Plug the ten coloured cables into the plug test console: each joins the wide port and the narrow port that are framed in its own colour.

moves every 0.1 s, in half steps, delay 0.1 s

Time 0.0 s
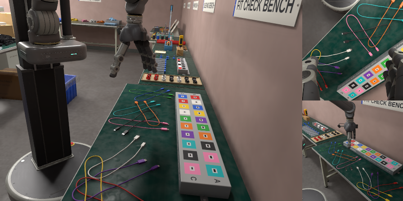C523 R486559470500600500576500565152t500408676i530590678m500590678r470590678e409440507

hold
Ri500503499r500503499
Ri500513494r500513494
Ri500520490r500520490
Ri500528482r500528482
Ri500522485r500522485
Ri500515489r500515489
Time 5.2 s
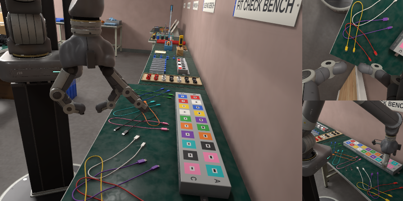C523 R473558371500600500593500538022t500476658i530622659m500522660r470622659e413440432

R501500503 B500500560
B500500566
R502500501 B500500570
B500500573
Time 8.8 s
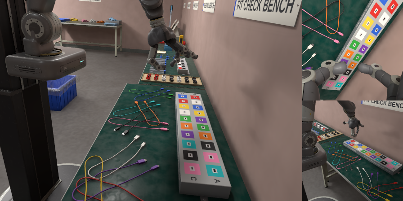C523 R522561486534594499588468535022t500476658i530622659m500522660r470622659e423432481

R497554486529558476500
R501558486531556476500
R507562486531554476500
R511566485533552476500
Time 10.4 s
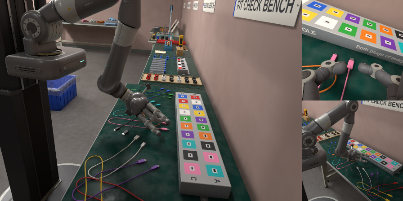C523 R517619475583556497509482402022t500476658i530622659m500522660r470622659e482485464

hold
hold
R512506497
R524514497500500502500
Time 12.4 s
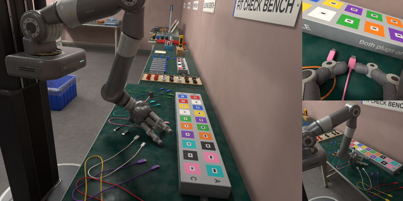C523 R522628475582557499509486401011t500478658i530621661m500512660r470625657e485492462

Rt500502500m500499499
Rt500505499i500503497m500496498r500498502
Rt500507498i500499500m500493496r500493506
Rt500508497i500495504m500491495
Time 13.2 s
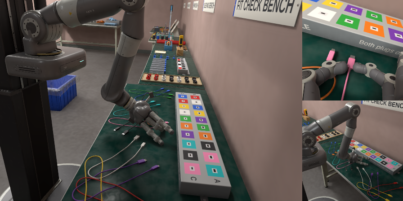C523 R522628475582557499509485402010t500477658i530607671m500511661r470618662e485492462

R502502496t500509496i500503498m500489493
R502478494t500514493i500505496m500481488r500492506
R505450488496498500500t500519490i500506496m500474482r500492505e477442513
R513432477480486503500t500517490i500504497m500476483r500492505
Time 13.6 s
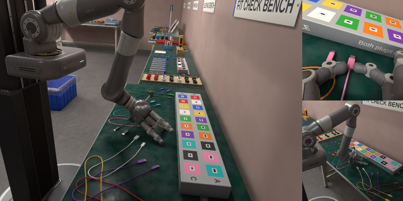C523 R522626474582558498509485402009t500478659i530605672m500511661r470613666e484490462

R520430469464472506500t500514492i500502499m500480487r500492505
R526442461454464506500t500511495i500501499m500484491r500492505
R530456452450460509500t500512493m500482489r500492505
R531464450448458509500t500514492i500503498m500480487r500494503
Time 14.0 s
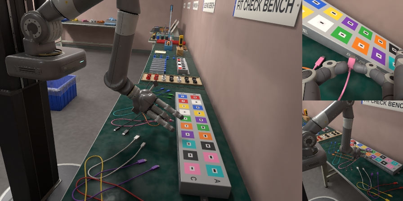C523 R527610466580561500531459415009t500479659i530604673m500511661r470602673e474468472

R531470448448456509500t500516491m500477484e480468535
R531476446448454509500t500517490m500475482e488482533
R531480446448454507500t500519488m500473480r500498501
R531482446450456507500r500497501
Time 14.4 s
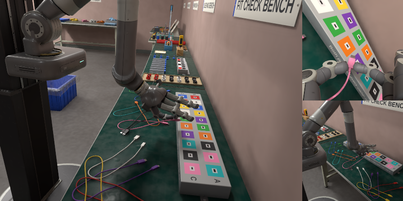C523 R533605456576565502556436447009t500479659i530604673m500511661r470597675e471464477

R533484444452454507500
R533486446452452507500
R531488446452452507500e511514517
R531490446452452507500
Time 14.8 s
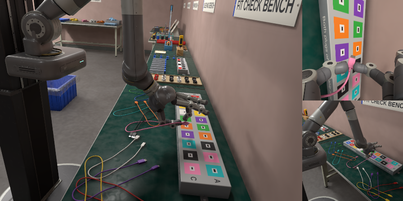C523 R540601444572570503570428498009t500479659i530605672m500511661r470594676e471464480

R531492446454452506500
R531494448456450506500
R531496448456448504500e524534507
R531498448456448504500
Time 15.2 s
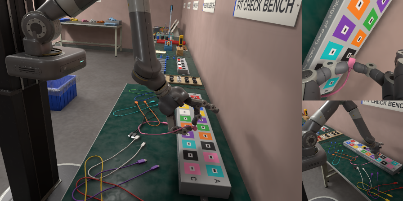C523 R547600432566575504564441549009t500479659i530605672m500511661r470594676e475469482

R531500450458448504500
R529502450458448504500
R527506450458446504500
R526514459462448504500e526552493
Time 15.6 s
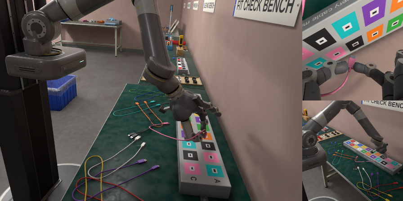C523 R554600420561579506536466587009t500479659i530605672m500511661r470594676e480478482

R522522463468454502500e526554491
R515534473478468501500
R509540483488484501500
R504528494
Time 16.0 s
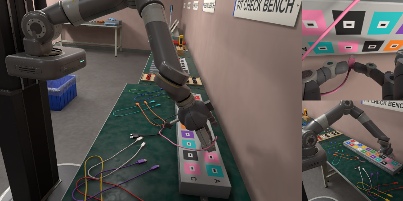C523 R559606412557582507502490599009t500479659i530605672m500511661r470594676e487491478

Rt500516490m500476484r500499500
Rt500513493i500501500m500481489r500496502
Rt500511494i500501499m500485491r500497501
Ri500502499r500499500
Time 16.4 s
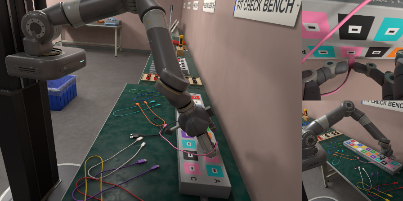C523 R559608411557582507501491600009t500479659i530605672m500511661r470593677e487492478

Ri500500499r500501499
R500500500498496502500i500498501r500503499
R500502496496492504500
R498502494496492506500i500495502
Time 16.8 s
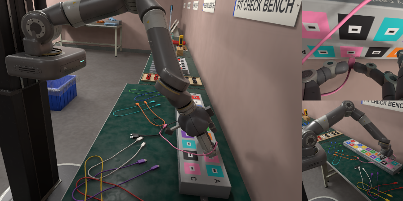C523 R559608411556582507500492600009t500479659i530604672m500511662r470592677e487492478

R498502492494492506500
R500502496496492504500
R500504498i500495502
R498506498
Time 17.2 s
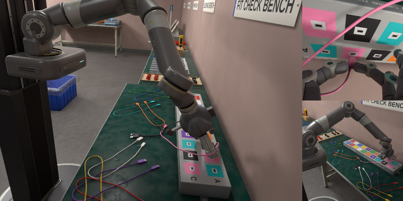C523 R559609410553585508494495600009t500479659i530599674m500511662r470594677e487493478

R500506500
R500506502
R500506500
R500506500
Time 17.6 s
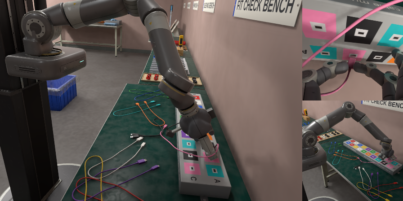C523 R559610410552585508494494600009t500479659i530596676m500511662r470594677e488494477

hold
Rt500512493m500482489
Rt500514492m500479487
Rt500515491m500477485
Rt500516491
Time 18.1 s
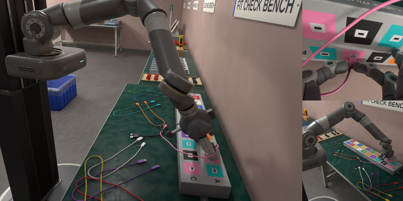C523 R559611410553585508494494600009t500479659i530596676m500511661r470594677e488494477

R500504502
R500504504502498502500t500514492i500499501m500479487
R500504506m500480487
R500504504502498500500t500513493m500481488
R500504504t500512493i500499500
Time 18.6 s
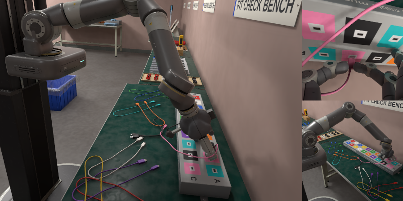C523 R559611411552585509494494600008t500479659i530595676m500511662r470594677e488494477

Rm500482489
Rt500511494
hold
hold
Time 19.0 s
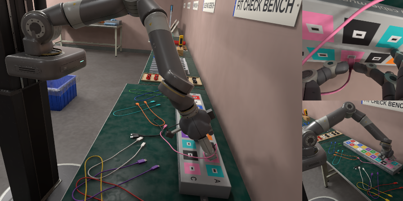C523 R559611411552585509493493600008t500480659i530594676m500511662r470594677e488494476

Rm500483490
Rt500516491i500503499m500476484r500503498
Rt500523485i500504498m500466473r500504498
R502504500t500524484i500502499m500464471r500502499
R500508500m500464470
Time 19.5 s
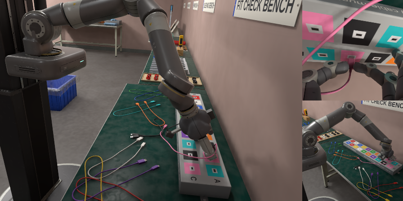C523 R559611411552585509493493600008t500480659i530597675m500512662r470597675e488494477

R500512502502498498500t500524484i500498501m500463470r500498501
R500518502508494498500
R500522502512492499500
R500526502510492499500
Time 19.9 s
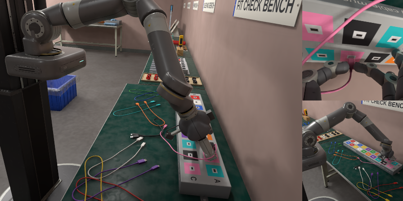C523 R559611411554583513491490599008t500481658i530596676m500512662r470596676e488495474

R500528502508492502500
R500526504506494502500
R500524504
hold
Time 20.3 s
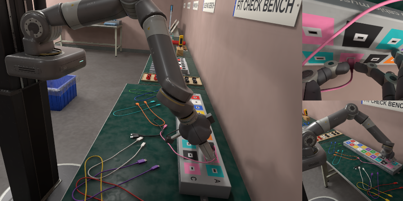C523 R559613411554582519487485598008t500481657i530595676m500513663r470595676e488496469

R500518504
R502506504
R502502504500498502500
Rt500522487m500461467
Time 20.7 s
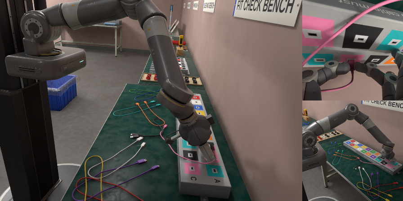C523 R558614411553582520487484598007t500482657i530596676m500513664r470595676e488497468

R502502506
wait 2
R502502504t500520487i500501499m500464470r500501499
R502500504t500510494i500512494m500480482r500512494
R502500502t500495501i500520488m500503493r500520488
R500496500t500489501i500525484m500514496r500521487
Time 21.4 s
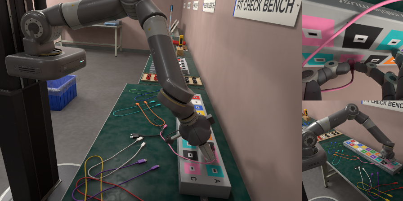C523 R558613411553582520487484598007t500482657i530598675m500513664r470598675e488496468

R488474495t500487502i500518487m500515496r500516489
R471450482t500488501i500511491r500511492
R455428478494494500500t500491500i500505496m500505500r500508494e483448511
R443416481486486501500t500493500i500503498e477440527
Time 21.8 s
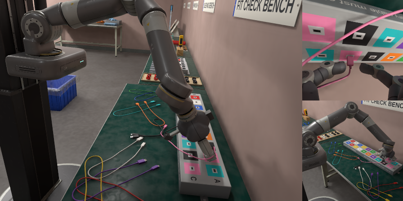C523 R556608411553582520486485598030t500473658i530622659m500526659r470620661e486492468

R442426501472472499500t500494500m500499501e479444553
R445448523460458502500t500498501
R454472542456450504500t500503500
R461490550454448506500
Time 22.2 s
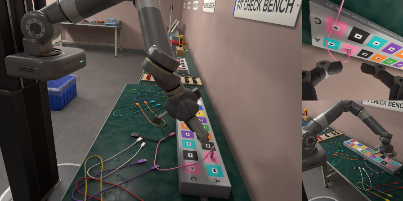C523 R543593410549586514466504594037t500466658i530625657m500527660r470625657e482480479

R463502554454448508500t500504500
R465510558456448510500e488516611
R467516562459446512500e486528609
R469520562461446514500t500501500e482534607
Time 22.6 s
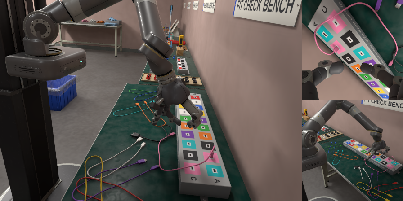C523 R534593423540591500428532562033t500470658i530624658m500527660r470625657e478482508

R471524560463446516500e478540605
R473526560463446518500e473548602
R473530558465446520500e469556598
R473536560467446520500
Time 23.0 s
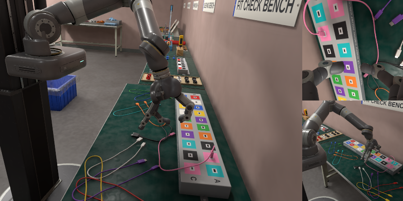C523 R528598435533594489409534522032t500471658i530624658m500527660r470625657e474489525

R475540555469448522500
R477542555469448524500
R479546549473450525500
R482550543477454523500e461570558
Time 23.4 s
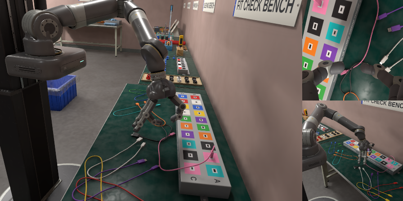C523 R522606448524594477405518475032t500471658i530624658m500527660r470625657e465503545

R488550531485468517500e474562537
R491546519493484510500
R496528506
R498510502500498500500
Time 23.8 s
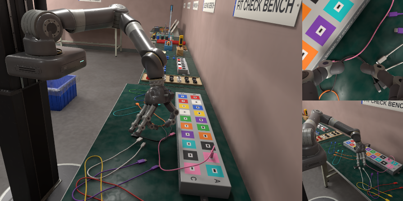C523 R519617455517594470413500450032t500471658i530624658m500527660r470625657e459516553

hold
hold
hold
hold
R504512496
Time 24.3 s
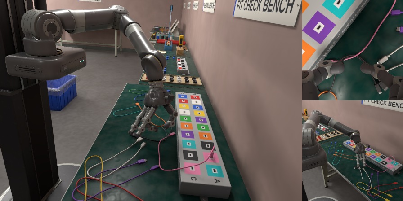C523 R519618455517594470414500449032t500471658i530624658m500527660r470625657e459517554

R508524494500502500500
R508528492
R504528492500502500500
R504526496
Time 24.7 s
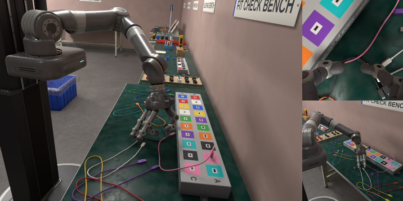C523 R520623454517594470413500450032t500471658i530624658m500526660r470625657e461519552

R504520496
R500514498
R500510498
R500506500
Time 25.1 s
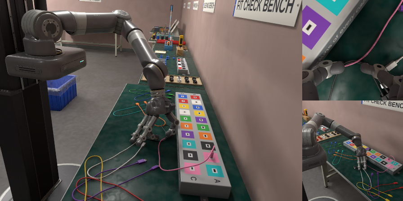C523 R521627453517594470413500451032t500471658i530624658m500526660r470625657e463522551

hold
Rt500503500m500496500
Rt500504500m500495500
Rm500495500
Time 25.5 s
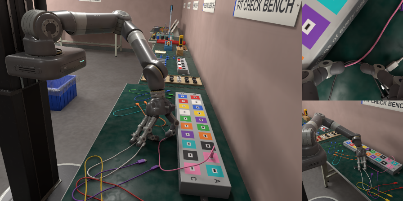C523 R521628453517594470413500451031t500471657i530624658m500526660r470625657e463522551

Rt500504500m500495500
Rm500495500
Rt500503500m500495500
Rt500504500m500495500
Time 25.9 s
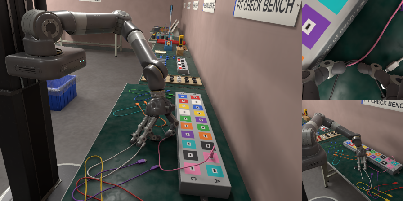C523 R521628453517594470413500451022t500474658i530624658m500520660r470625657e463522551

Rt500504500m500495500
Rt500504500m500495500
Rt500504500m500495500
Rt500505500m500495500
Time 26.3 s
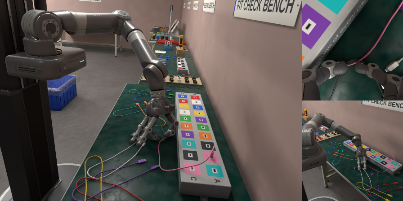C523 R521628453517594470413500451013t500477658i530624658m500514660r470625657e463522551

Rt500505500m500495500
Rt500505500m500495500
Rt500505500m500495500
Rt500505500m500495500
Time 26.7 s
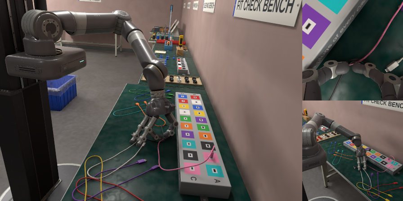C523 R521628453517594470413500451003t500482658i530624658m500508660r470625657e463522551

Rt500505500m500496500
Rt500505500
Rt500505499
Rt500506499
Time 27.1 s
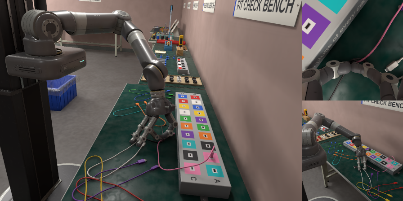C523 R521628453517594470413500451000t500485659i530624658m500505661r470625657e463522551

hold
Rt500506499
Rt500506499
Rt500506499
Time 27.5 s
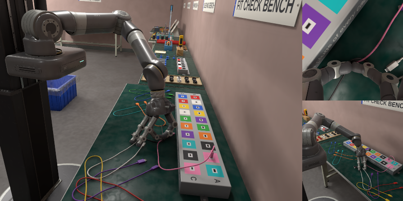C523 R521628453517594470413500451000t500487659i530624658m500506662r470625657e463522551

Rt500506499m500496498
Rt500506499
hold
Rt500502497m500494496
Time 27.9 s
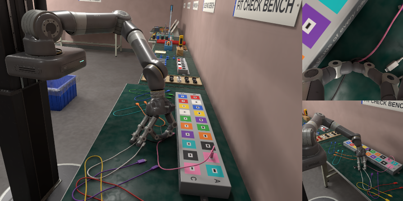C523 R521628453517594470413500451000t500489660i530624658m500508663r470625657e463522551

Rt500504496i500498502m500491494r500497503
Rt500506495i500493506m500488493r500492506
Ri500490508r500491508
R502502498500500500500i500491507r500492506
R502502500i500492506r500492506
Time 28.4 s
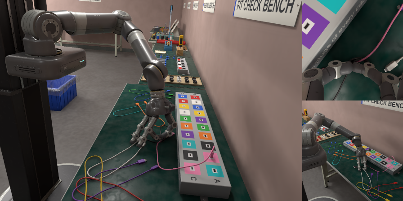C523 R520628453516594470413500451000t500489659i530618662m500507661r470622659e463522551

Ri500492505
Ri500492505r500492506
R504502502i500493505
Ri500492505r500492506
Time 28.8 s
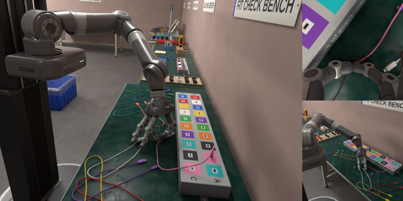C523 R520628453516594470413499451000t500489659i530608670m500507661r470620660e463522551

Ri500494503
Ri500500499
Ri500500499
Ri500497501
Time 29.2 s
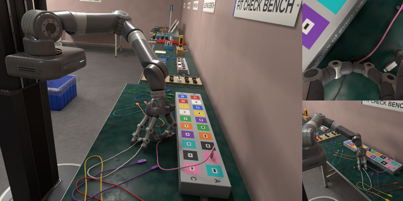C523 R520628453516594470413499451000t500489659i530601674m500507661r470620661e463522551

R502502500i500494503
Ri500493503
hold
Rr500492506
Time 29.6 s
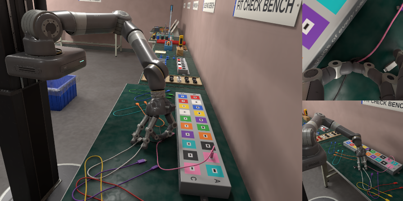C523 R520628453515594470413499451000t500489659i530597675m500507661r470620661e463522551

hold
hold
hold
hold
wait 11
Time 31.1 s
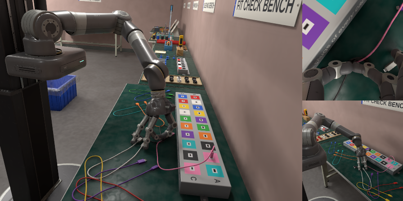C523 R520628453515594470413498451000t500489659i530595676m500507661r470619661e463522551

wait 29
Rr500495504
R504502502t500503497i500504499m500493495
Rt500494499i500516492m500504497r500499501
R502500502t500485500i500518490m500516499r500503497
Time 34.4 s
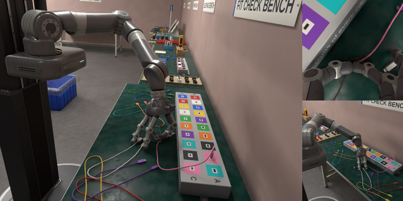C523 R521628453515594470413499451000t500489658i530596676m500507661r470620661e463522551

R502496502t500483502i500519488m500519500r500504496
R500474502t500485501i500515489m500516501r500504496
R498450500502504498500t500489500i500513490e494470502
R493438488512518499500t500496499e513448481
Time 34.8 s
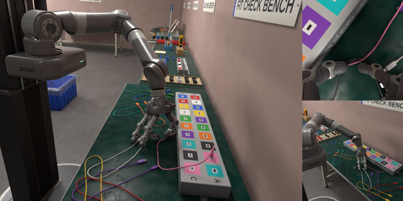C523 R521625453516594470413500451025t500475659i530617663m500523660r470623658e463520551

R489438475524536501500t500499499r500501500
R484456461530548502500t500501500
R482478455532554506500
R484498457530554508500
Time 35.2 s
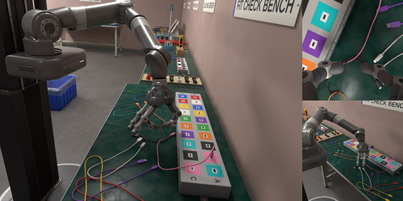C523 R518613448510598481404505474033t500470658i530625657m500527660r470626656e469506542

R488510463526548509500r500499501e549482411
R491526474518532507500
R495534486508518506500
R498524496504508502500
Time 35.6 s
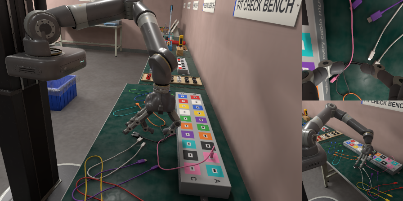C523 R515616441501600498400501509032t500471658i530625657m500527660r470625657e480501523

hold
R498500500
hold
R500502500
